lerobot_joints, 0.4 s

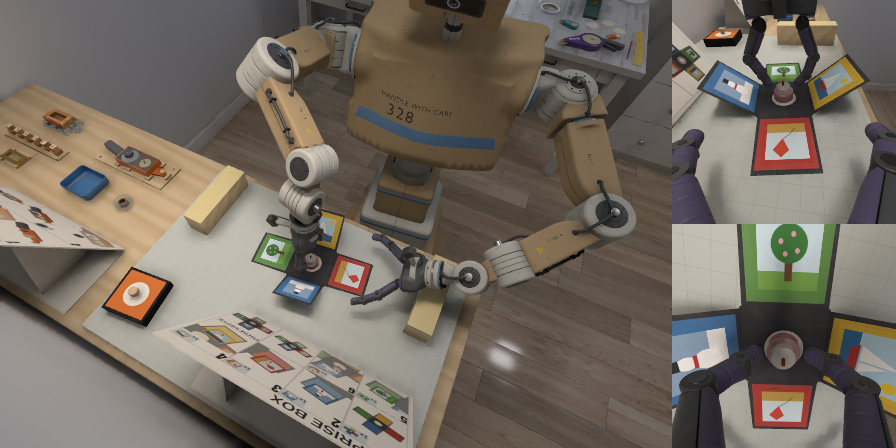R joints 115 9 -127 78 -61 29 -21, 466 -174 49, 0 0 -100, -100 -1 0, 40, tips 0 -29 146, 0 28 146. L joints 78 25 -91 79 -26 26 153, 464 -32 80, 1 -91 -42, -100 -1 1, 126, tips 0 86 139, 0 -86 140. Torso joints 457. Base. Camera 835 12 831, -52 -16 -84, -33 94 2
{"right_j1.pos": 114.9, "right_j2.pos": 8.5, "right_j3.pos": -127.4, "right_j4.pos": 78.1, "right_j5.pos": -60.8, "right_j6.pos": 29.1, "right_j7.pos": -21.1, "right_grip.pos": 32, "right_thumb_x.pos": 0.0, "right_thumb_y.pos": -28.9, "right_thumb_z.pos": 145.7, "right_index_x.pos": 0.0, "right_index_y.pos": 28.0, "right_index_z.pos": 146.5, "left_j1.pos": 78.4, "left_j2.pos": 24.7, "left_j3.pos": -90.7, "left_j4.pos": 79.2, "left_j5.pos": -26.3, "left_j6.pos": 26.2, "left_j7.pos": 152.8, "left_grip.pos": 100, "left_thumb_x.pos": 0.0, "left_thumb_y.pos": 85.8, "left_thumb_z.pos": 138.7, "left_index_x.pos": 0.0, "left_index_y.pos": -86.1, "left_index_z.pos": 139.6, "t1.pos": 457.2, "forward.pos": 0.0, "left.pos": 0.0, "turn_left.pos": 0.0}

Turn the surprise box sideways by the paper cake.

{"right_j1.pos": 114.6, "right_j2.pos": 8.1, "right_j3.pos": -127.4, "right_j4.pos": 77.6, "right_j5.pos": -60.7, "right_j6.pos": 29.0, "right_j7.pos": -20.8, "right_grip.pos": 26, "right_thumb_x.pos": 0.0, "right_thumb_y.pos": -25.9, "right_thumb_z.pos": 145.7, "right_index_x.pos": 0.0, "right_index_y.pos": 24.0, "right_index_z.pos": 146.0, "left_j1.pos": 78.4, "left_j2.pos": 24.8, "left_j3.pos": -90.6, "left_j4.pos": 79.2, "left_j5.pos": -26.3, "left_j6.pos": 26.1, "left_j7.pos": 152.8, "left_grip.pos": 100, "left_thumb_x.pos": 0.0, "left_thumb_y.pos": 85.2, "left_thumb_z.pos": 139.6, "left_index_x.pos": 0.0, "left_index_y.pos": -86.4, "left_index_z.pos": 139.3, "t1.pos": 457.2, "forward.pos": 0.0, "left.pos": 0.0, "turn_left.pos": 0.0}
